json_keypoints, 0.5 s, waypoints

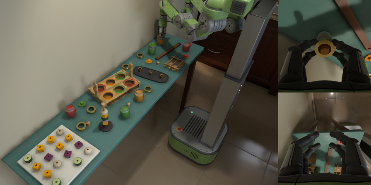R 469 -365 139, 0 -1 -100, -100 1 0, 26, tips 18 -21 147, 18 21 146, -18 21 146, -18 -21 146. L 566 -142 94, 0 0 -100, -59 81 0, 36, tips 19 25 145, 18 -26 145, -18 -29 146, -18 29 146. Base. Camera -260 1405 1131, 39 -59 -70, -82 -57 3
{"right": {"points": [468.9, -364.5, 259.2, 492.4, -365.4, 139.2, 446.0, -364.9, 139.1], "thumb": [18.5, -21.3, 146.5], "index": [18.4, 21.2, 146.4], "middle": [-18.4, 21.1, 146.4], "ring": [-18.4, -20.8, 146.5]}, "left": {"points": [565.7, -142.1, 214.4, 549.8, -119.4, 94.4, 582.6, -164.6, 94.5], "thumb": [19.4, 25.5, 145.0], "index": [18.4, -26.3, 145.4], "middle": [-18.4, -28.6, 145.6], "ring": [-18.4, 28.9, 145.5]}, "base": [0.0, 0.0, 0.000]}

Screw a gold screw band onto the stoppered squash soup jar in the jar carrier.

{"right": {"points": [468.6, -363.3, 259.4, 492.5, -364.3, 139.5, 446.0, -364.2, 139.3], "thumb": [18.5, -20.6, 146.8], "index": [18.4, 21.1, 146.3], "middle": [-18.4, 19.9, 146.3], "ring": [-18.4, -20.3, 146.4]}, "left": {"points": [562.4, -139.4, 190.9, 545.3, -128.1, 71.0, 579.7, -149.9, 70.9], "thumb": [17.2, -3.4, 132.6], "index": [24.4, 17.7, 122.4], "middle": [-13.4, 18.5, 119.5], "ring": [-13.4, -18.1, 120.5]}, "base": [-0.6, 0.1, 0.000]}
